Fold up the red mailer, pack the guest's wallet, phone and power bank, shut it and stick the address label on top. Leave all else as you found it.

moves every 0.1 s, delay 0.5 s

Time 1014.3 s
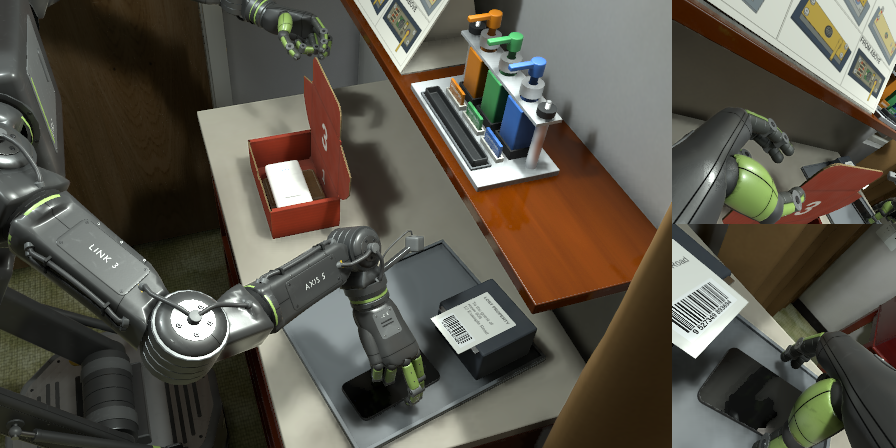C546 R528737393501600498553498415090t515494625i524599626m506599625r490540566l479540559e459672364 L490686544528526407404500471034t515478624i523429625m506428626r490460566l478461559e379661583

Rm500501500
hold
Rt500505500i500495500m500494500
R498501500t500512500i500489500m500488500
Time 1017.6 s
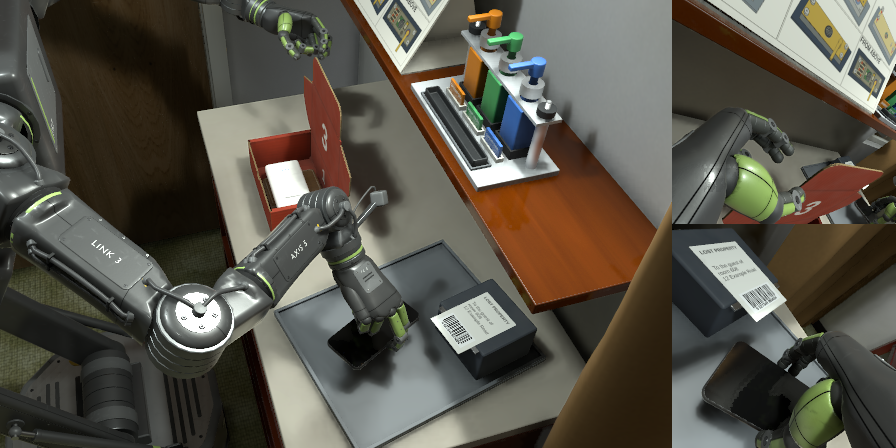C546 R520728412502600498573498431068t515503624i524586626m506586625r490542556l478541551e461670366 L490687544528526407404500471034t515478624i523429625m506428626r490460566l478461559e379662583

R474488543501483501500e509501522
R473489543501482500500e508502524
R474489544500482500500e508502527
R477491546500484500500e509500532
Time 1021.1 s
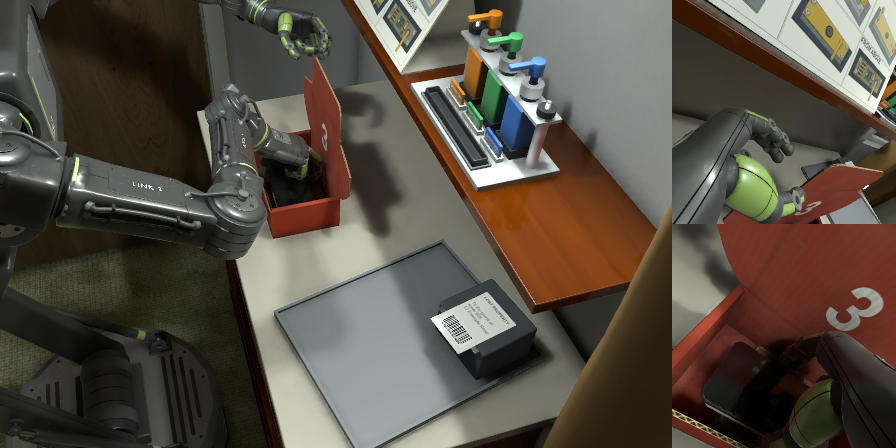C546 R481735503502600501596498529083t514497625i524595626m506595625r490541561l478539555e465680419 L490687544528526407404500471034t515478624i523429625m506428626r490460566l478461559e379661583

R501456487504500494500t500510500m500495500 L500498491t500496500m500504500e502505498
R509467475510499486500t500499500i500501500m500499500 L501498490t500499500i500499500m500501500e503506498
R513480466513499481500t500502500i500499500m500496500 L501499490t500493499i500502500m500503500r500500498l501500499e503505498
R514486463515499480500m500498500 L501499490t500499500i500501500m500501500r499500500l501500500e503505498
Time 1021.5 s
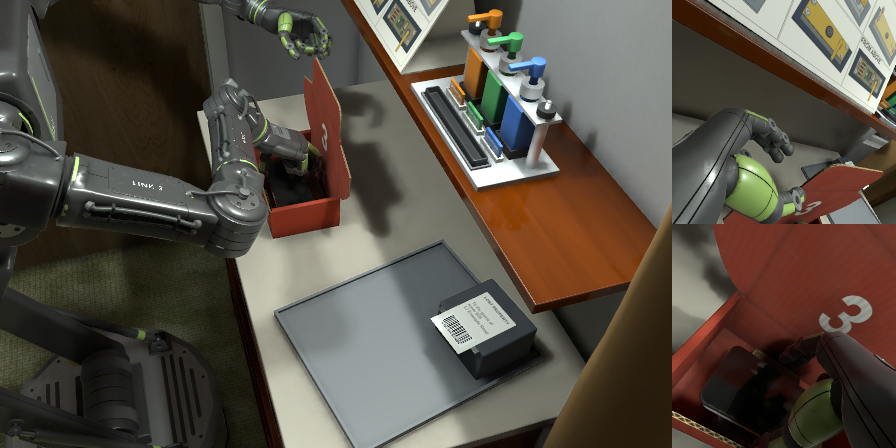C546 R481732504502600501596498529083t515497625i524595626m506595625r490541564l479539559e465679419 L490687544528526407404500471034t515478624i523429625m506428626r490460566l478461559e379661584

R514488463515499479500t500502500i500498500 L502498492t500493499i500504500m500504499r500500498l500500499e503504498
R514489464515499479500t500502500 L501499492t500502500i500501500m500499500r500500501l500500501e504505498
R514489465515499479500t500502500i500499500m500498500 L501499492e503504498
R514490465515499479500t500509499i500496499m500495499r500500498l500501498 L501499491t500504501e504504498
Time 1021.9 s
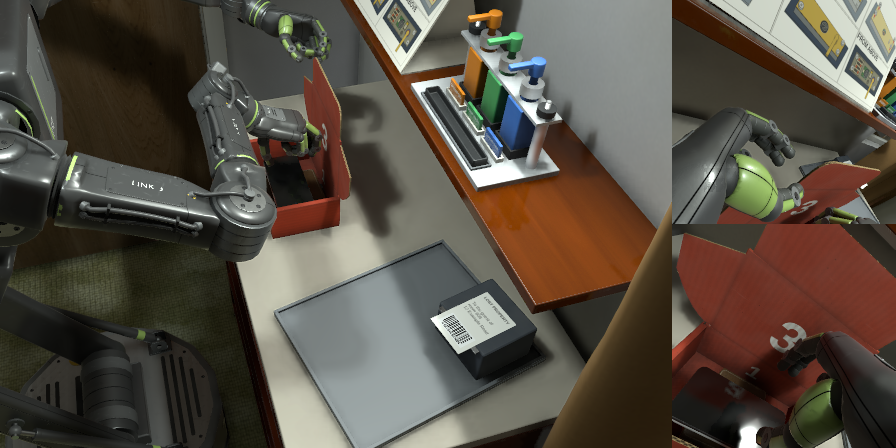C546 R484714497517598511594481529066t515505625i523586626m506586625r490540566l479539559e469672412 L490687541528526407404500471026t515474624i523432625m506433625r490460566l478461559e379663583

R515491464516499479500t500500499i500499500m500499500r499500500l501500500 L502498491e504504498
R517491464516499478500t500499500i500502500m500502500r500500501 L502499491e504503498
R524492470513498481500r500500501l500500501 L501499491e503503498
R536495481509498486500t500499500 L501499492e503504498
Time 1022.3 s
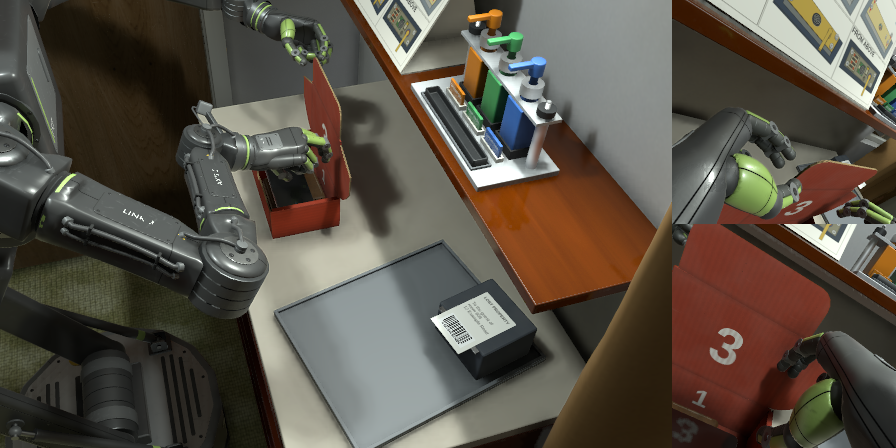C546 R491708482545583532582447522062t515508625i523584626m506584625r490540566l479539559e468674390 L491687538528526407404500471020t515470623i523435625m506435625r490460565l479461559e380664582

R547497493506499491500 L502499492e504505497
R551498503503500496500 L502499492e505505497
R540499505 L501498494t500494500i500504500m500504500
R518499503 L499499497501500499500
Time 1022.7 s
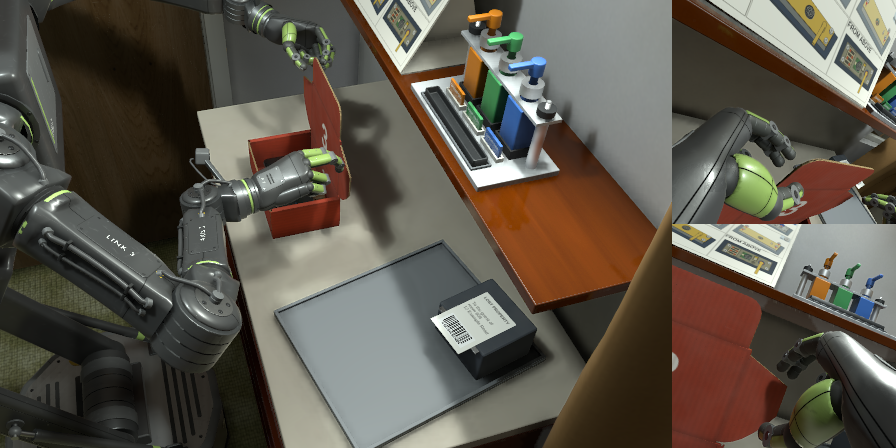C546 R500703468567556549561421508059t515509624i523583626m506583625r490540566l479539559e461676371 L492687534528526407404500471024t515473624i523434625m506434625r490460566l479461560e381666582

R502498500 Li500504500m500504500
L497498499501500499500t500495500i500504500m500504500e499507498
Lt500496500i500504500m500504500
L499500499500500499500t500496500i500504500m500504500
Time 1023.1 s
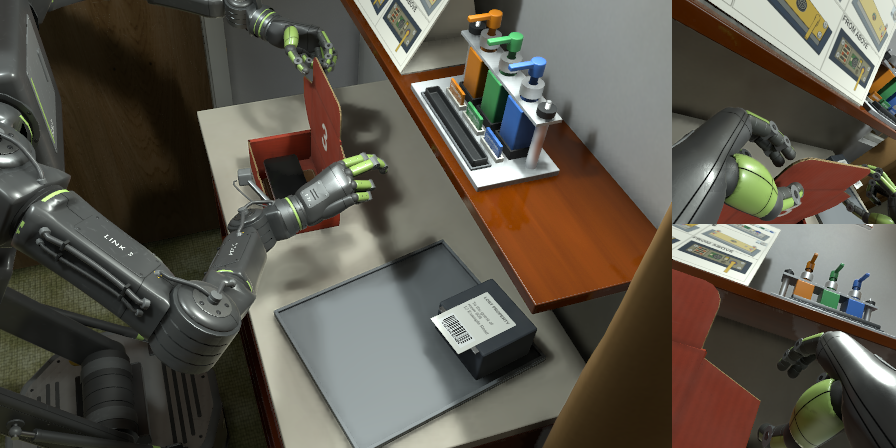C546 R520701466571544554551414502060t515509624i523585625m506584625r490540566l478539559e461674370 L493687531528526407404500471024t515473624i523434625m506434625r490460566l479461560e382668581

L499499499500500498500t500495500i500504500m500504500
Lt500495500i500504500m500504500e499507497
L499498499501500499500t499495500i500505500m500505500
R499499499 Lt499495500i500505500m500505500
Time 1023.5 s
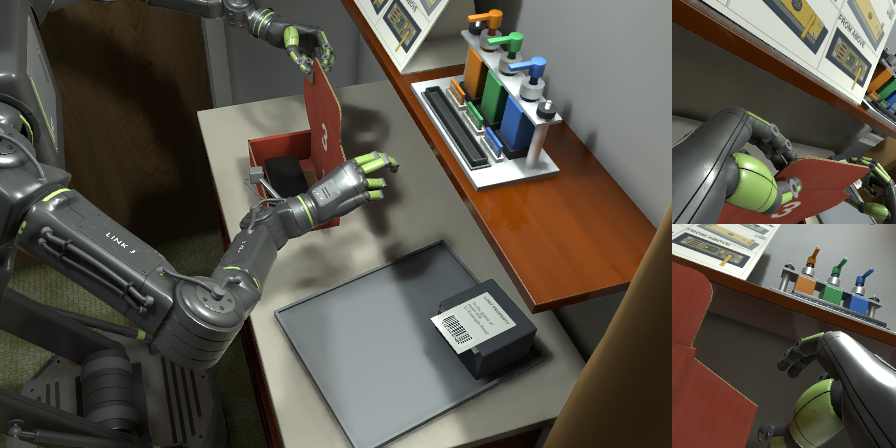C546 R522701467571545554552414502060t515509624i523585625m506584625r490540566l478539559e462674371 L493687530528527408404501471012t515466624i523439625m506439625r490460566l479461560e382669581

Lt500499500i500499500m500505500
Lt501492497i499503498m500502498r500500499l500500499
Lt502485494i499505497m499504497r500500497l500500497
Lt502480492i498509497m499506496l501500497
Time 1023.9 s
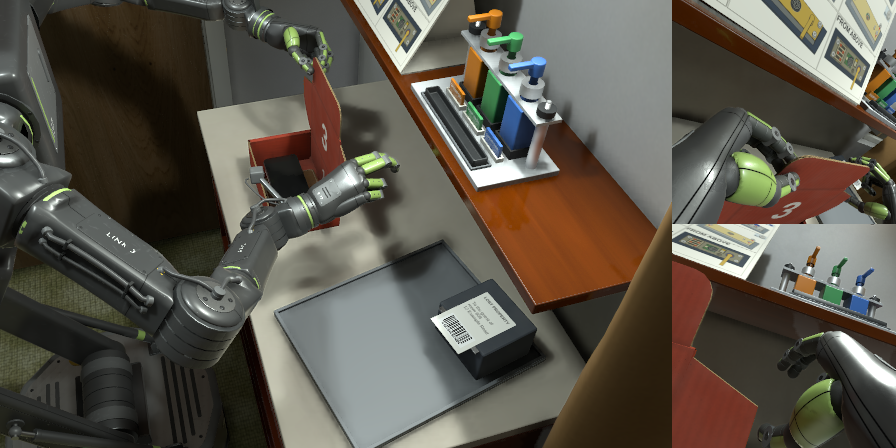C546 R522701467571545554552414502060t515509624i523585625m506584625r490540566l478539559e462674371 L493687530529526408404503471002t516461625i524444625m506444625r490460566l479461560e381671580

L499498499m499507496r500500497
L498498499t501483493r500500497l501499498
L498498498l501500498
Lt502483493r500500497l500500498
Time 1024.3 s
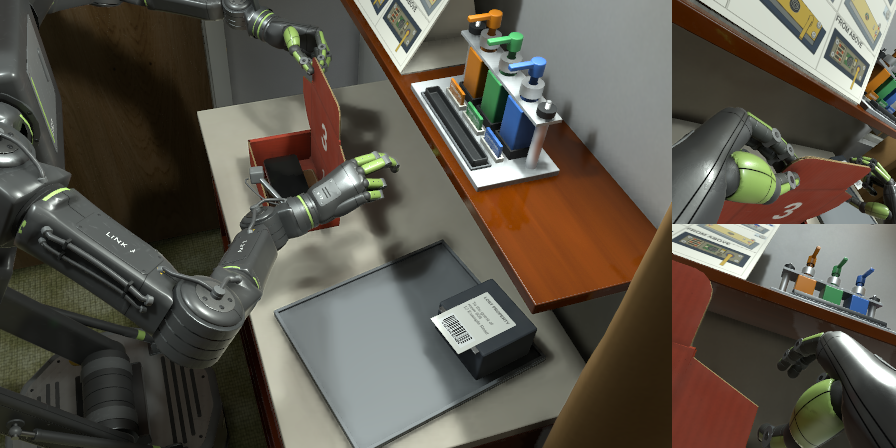C546 R522701467571545554552414502060t515509624i523585625m506584625r490540566l478539559e462674371 L493687530529527408404503471000t515460625i523445625m507446625r490460566l479461559e381671580

Lr500500497l500500498
hold
L499498499501500498500r500499497l500499498
L495498497504500491500
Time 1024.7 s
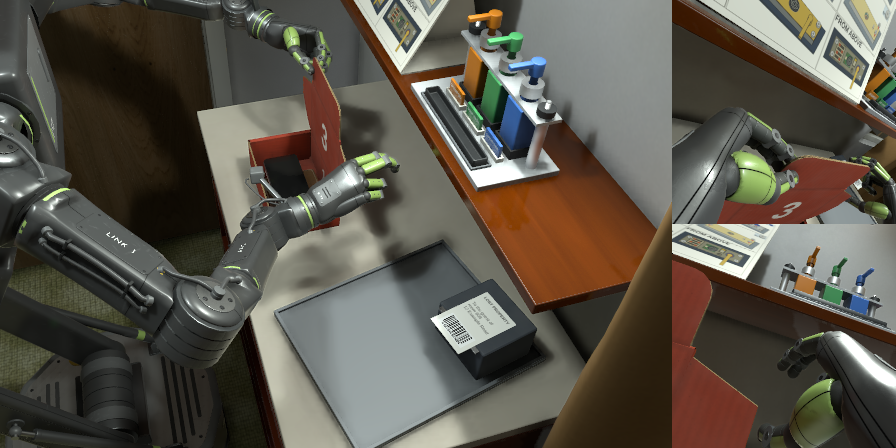C546 R523701467571545554552414502060t515509624i523585625m506584625r490540566l478539559e462674371 L493687530529527408404503471000t515459624i523446625m506446625r490460562l479460556e381671580

L492499496508499483500
L490500496510499480500r499499499l500499498
L490501496510499479500
L491502496510499479500e488542475
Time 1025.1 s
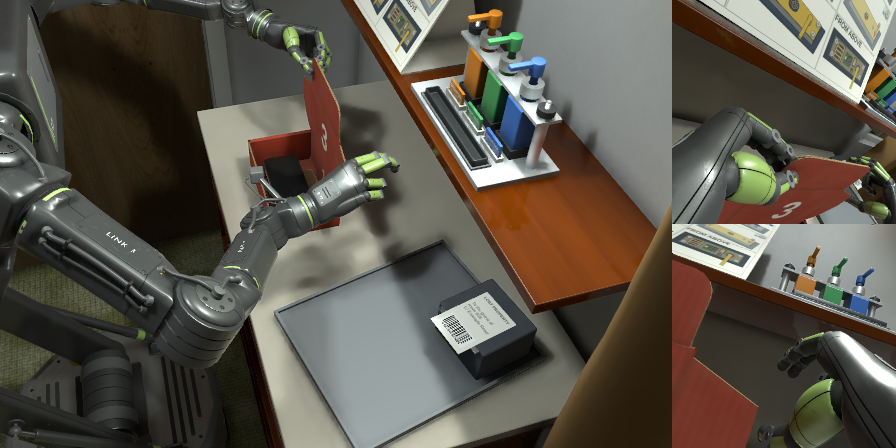C546 R522701467571545554552414502060t515509624i523585625m506584625r490540566l478539559e462674371 L493687530529527408404504471000t515459624i523446625m506446625r490460559l479460554e381671580

L492504496510498479500m500505497r500498499e490542471
L492506497510498479500t500483494i498511496e492539469
L492508496510498479500e494536466
L493510497509497479500t497485494i498514495m500504499e497533464
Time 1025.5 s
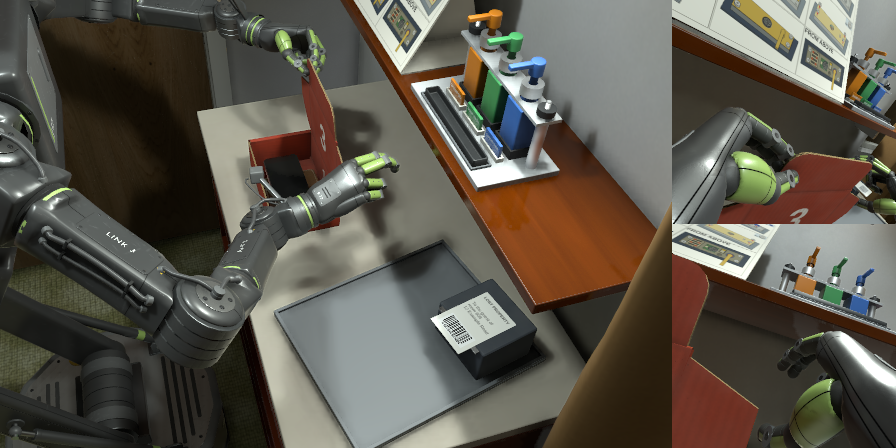C546 R522701467571545554552414502060t515509624i523585625m506584625r490540566l478539559e462673371 L490687529535530411408526472000t516459624i523445626m506447624r490459557l479459552e376680577

L494512497509497479500
L495513497510497480500t494487494i497516494
L496515497510496480500i496515494m499503498
L497517497509496479500t491489495
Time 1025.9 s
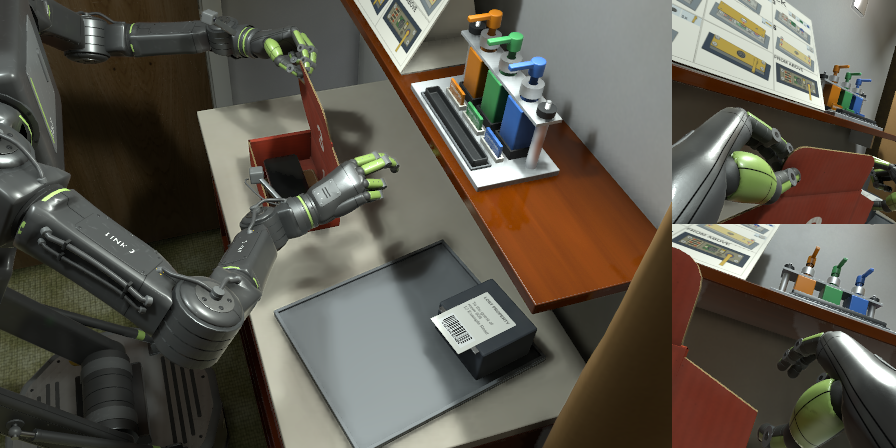C546 R522701466571545554552414502060t515509624i523585625m506584625r490540566l478539559e462674371 L487688528548529418424561477000t519458624i524442627m506448624r490457556l478458551e372696566

L499519498509496480500t495487495i496516495m499505497
L501522499508496481500
L503523499508497483500e518503483
L506523500506498487500t496490495i497515495m500513494e520499491
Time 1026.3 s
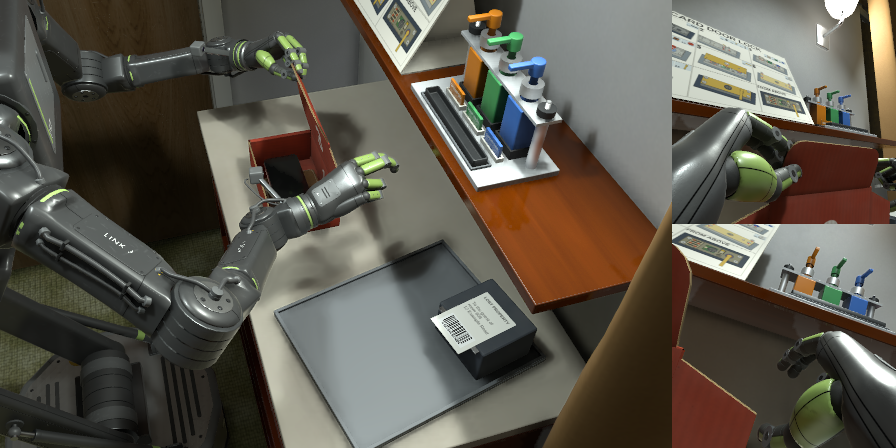C546 R522701466571545554552414502060t515509624i523585625m506584625r490540566l478539559e462674371 L484690528561522424448584483000t522455623i526439627m507448625r490457556l478458551e371709551

L508520501504499491500t498488494i497511496
R499499500 L506514500502499496500i498509497m499515494
L501506499t501485493i498506498m498516493
L496497498499502507500
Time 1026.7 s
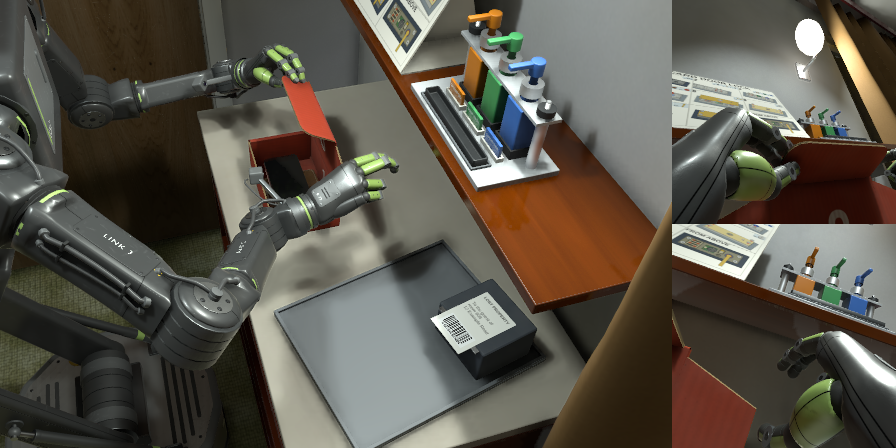C546 R522701466571545554552414502060t515509624i523585625m506584625r490540566l478539559e462674371 L484695527571510430478597492000t520453623i525440627m506441626r490457556l478458551e376715537

L494490497497504513500
L495488497496504515500
L497488498496503514500t502485494m499518492
L499489499495503514500
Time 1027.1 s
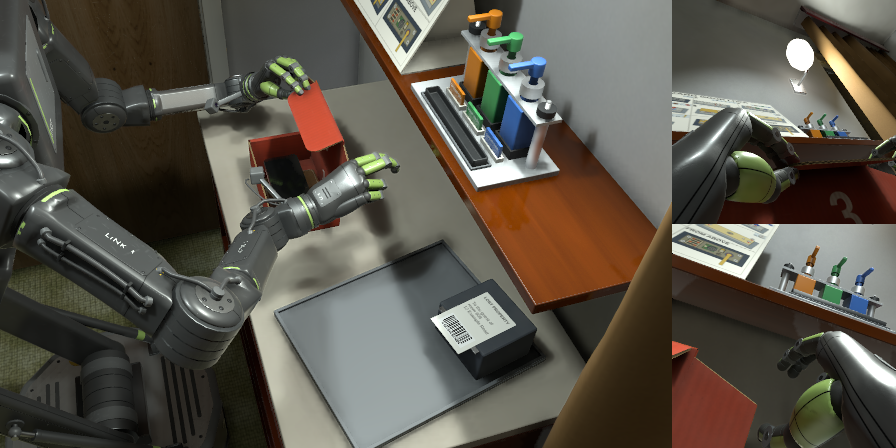C546 R523701466571545554552414502060t515509624i523585625m506584625r490540566l478539559e462674371 L486700528574504433491600496000t517456624i524443626m507437628r490457556l478458551e383715534

L500490499495503514500t501489495i499505498m499511495
L501492499496503512500t499496498i500502499m499502499
L501494499497502509500t499501500i500499500m500497501
L501494499497502507500t499503500i499497500m500494501e498494514
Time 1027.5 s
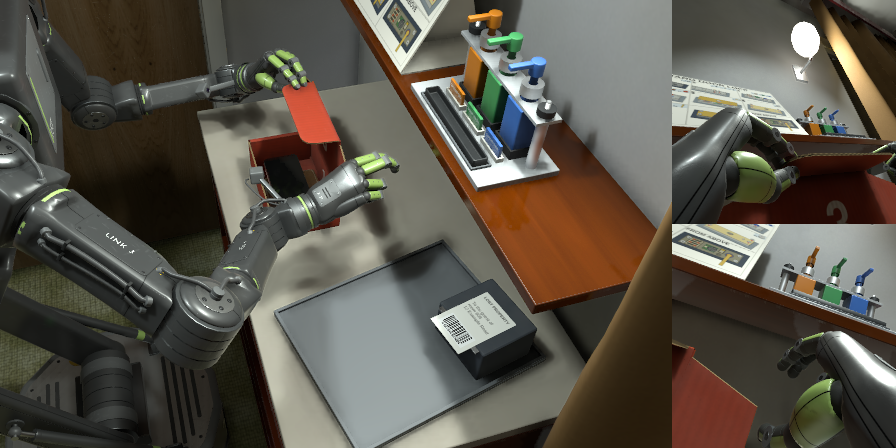C546 R522701466571545554552414502060t515509624i523585625m506584625r490540566l478539559e462674371 L484697528571511430478597493000t519455623i524443626m506440626r490457556l478458551e377715536

L500494501497502506500t499505500i500496500m500493500
L497494511498501505500t497517500i500488499m499489499r500502504l500501504
L494496520499500503500t497515501i499492499m500494499r500501503l500501503
L493497525499500502500t497511501i499495500r500502507l501502506
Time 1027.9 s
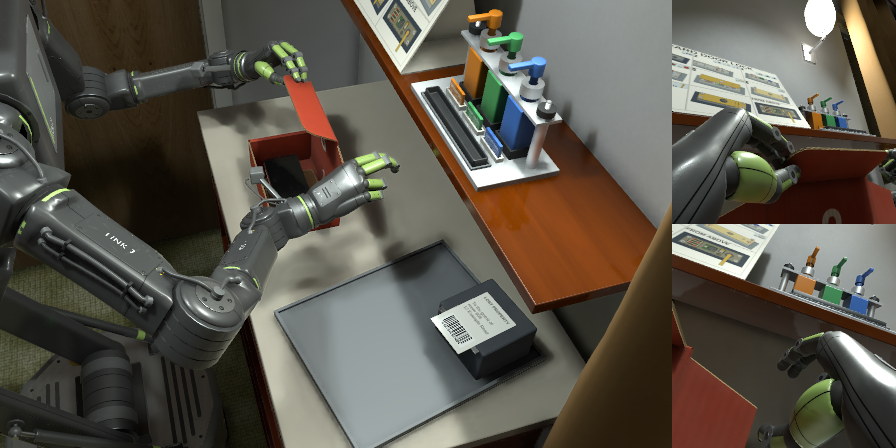C546 R523701466571545554552414502060t515509624i523585625m506584625r490540566l478539559e462673371 L484693528565519426459590487000t520456623i525441626m507443626r490457556l478458551e373713542

L493498525500499502500t498507501i499498500m500498500l500500503
L494499520503492502500t498516500i500487500m500486500r500500504l500500503
L495502515506484503500t499517500i500485500m500484500r500500502l500500502
L496503512508480503500r500500502e475500500
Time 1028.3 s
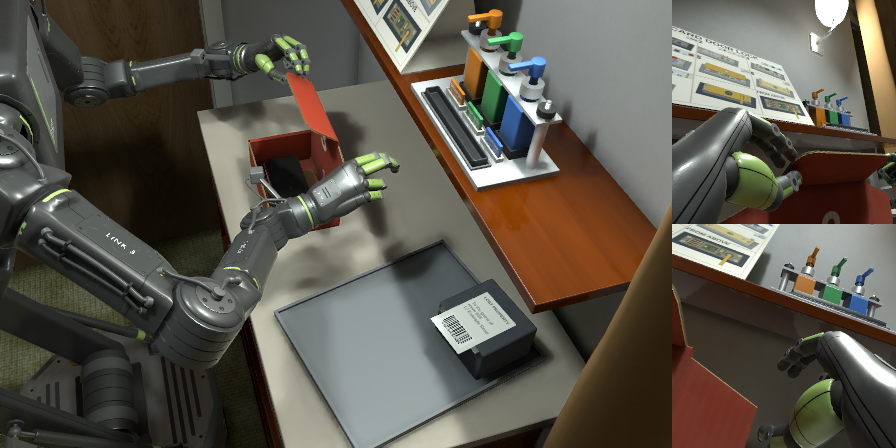C546 R523701466571545554552414502060t515509624i523585625m506584625r490540566l478539559e462674371 L484691531562522425451586485017t518466624i525434626m506433626r490458558l478459552e371711548

L497502511509479503500t500507500
L497503511508480503500r500500502l501500501
L498503512508480503500
L499503512508479503500
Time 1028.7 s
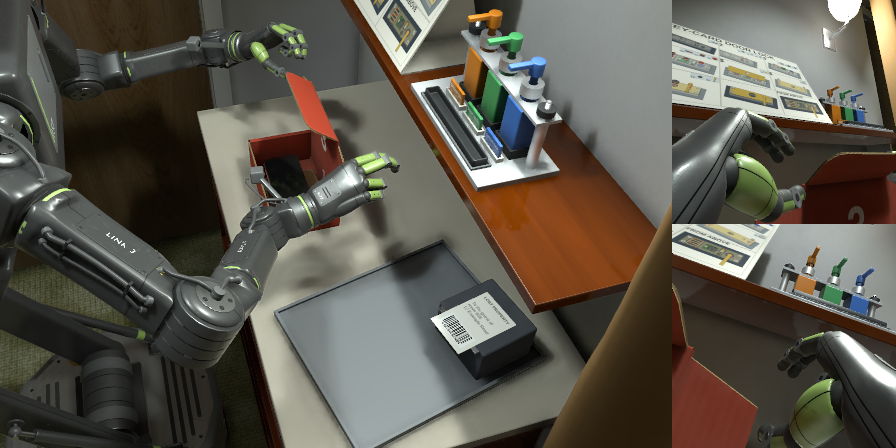C546 R523701467571545554552414502060t515509624i523585625m506584625r490540566l478539559e462674371 L482692541567526431450585483041t515480625i524425626m507425626r490459564l478460557e368709551

L501504512508479503500l500501501
L508507512508481502500
L518509513507483502500
L530511512504489502500
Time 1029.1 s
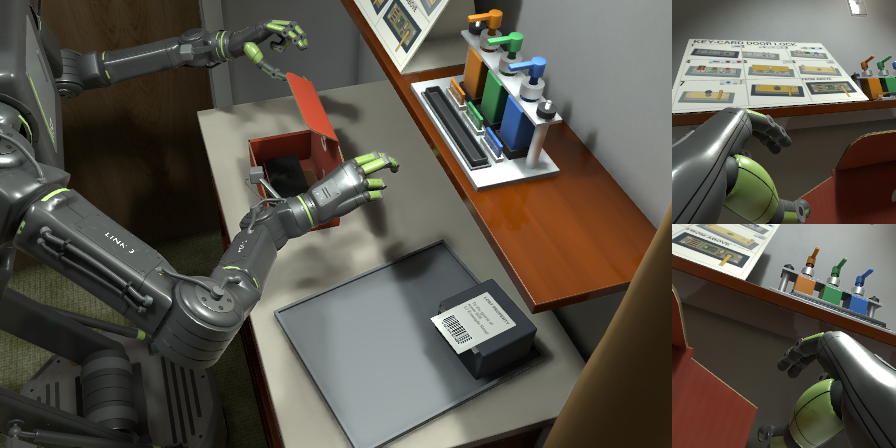C546 R522701466571545554552414502060t515509624i523585625m506584625r490540566l478539559e462673371 L481694547583537458451585478060t515491625i524416626m507416625r490459566l479460558e358709551

L535512510
L523508505
L507502501
hold
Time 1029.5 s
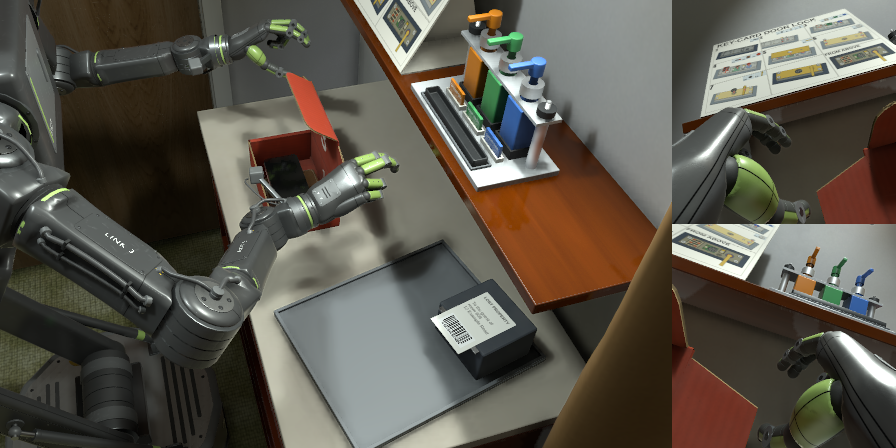C546 R522701466571545554552414502060t515509624i523585625m506584625r490540566l478539559e462674371 L484697554589543488455586474060t515491625i524416626m507416625r490459566l479461560e354707552

hold
hold
hold
hold
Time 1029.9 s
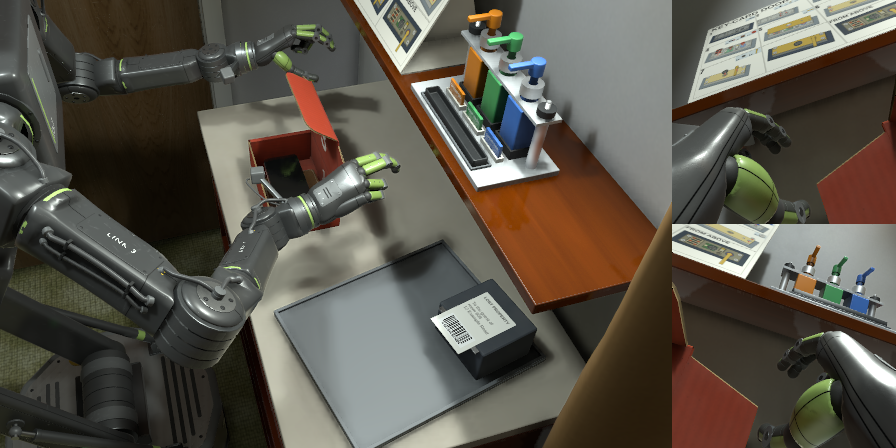C546 R523701467571545554552415502060t515509624i523585625m506584625r490540566l478539559e462674371 L496701558589545495456585473060t515491625i524416626m507416625r490459566l479461560e366710550

hold
L499499500
hold
hold
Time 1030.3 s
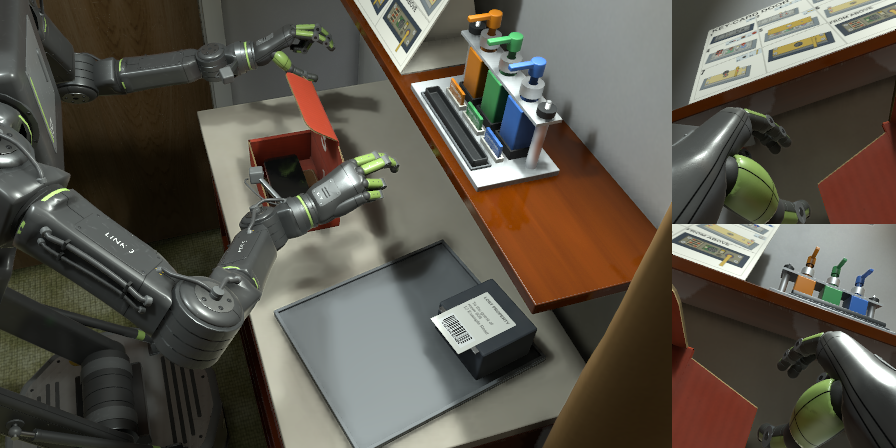C546 R522701466571545554552414502060t515509624i523585625m506584625r490540566l478539559e462673371 L495701558589545495456586473060t515491625i524416626m507416625r490459566l479461560e366710550

hold
R493499506499501501500 L499499490
R487500511497501503500 L499498481500501502500e499494510
R485500510494500507500 L496498480501502507500e498472539
R486500506491499510500 L492500484502502512500e500453556
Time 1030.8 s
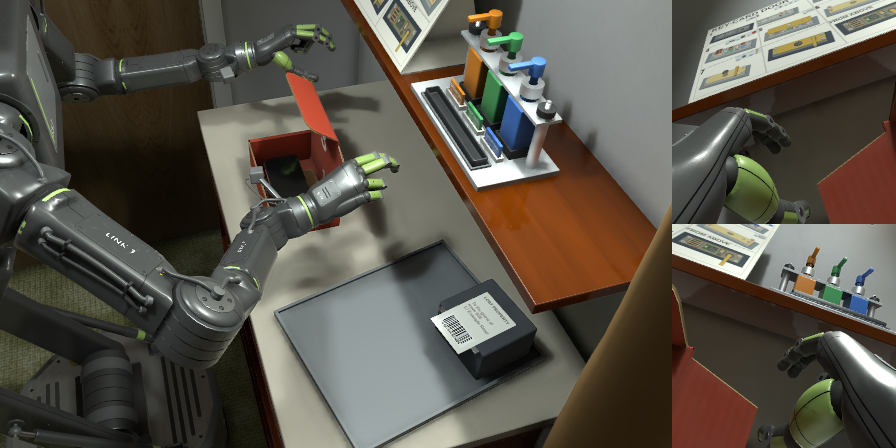C546 R522701466571545554552414502060t515509624i523585625m506584625r490540566l478539559e462674371 L495701558589545495456586473060t515491625i524416626m507416625r490459566l479461560e366710550

R486501505490499511500 L489503488502501515500e504449551
R486501506490499512500 L490504487502501517500t503500500e509456537
R484501508491497512500t505499501 L491503483502503516500t505500500e512463527
R483501511493494510500t507499501 L492502479501505514500t506501500e514464522
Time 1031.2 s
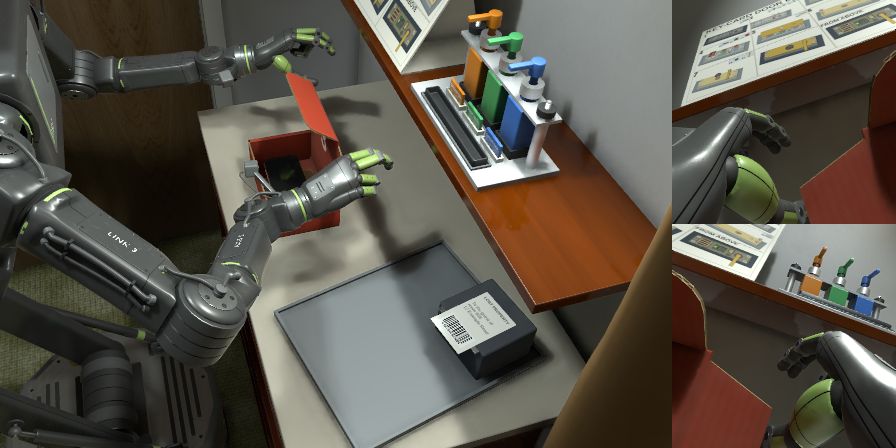C546 R519702469570549552555416505060t515509624i523585625m506584625r490540566l478539559e462674372 L495701553588547494453584473060t515491625i524416626m507416625r490459566l479461560e366709551

R483500514498491508500t509500501 L493501478498508510500t507501500e514465518
R485500516501489507500t509501500 L496501478496511506500t507501500e513468514
R488501516502488507500t508502500 L498501479494513504500e514470511
R491501516503487507500t506502500 L499500481494515505500e514471509
